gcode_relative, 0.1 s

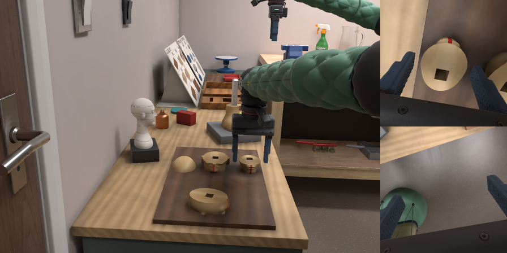R 677 -641 1095, 0 0 -100, 0 -100 0, 110. L 755 -46 809, 0 0 -100, 100 9 0, 74. Camera 785 936 1207, 13 -94 -30, -99 -15 1

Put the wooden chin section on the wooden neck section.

T1 G91 G1 X0.1 Y0.1 Z0.0
T2 G91 G1 X0.0 Y0.1 Z-1.9
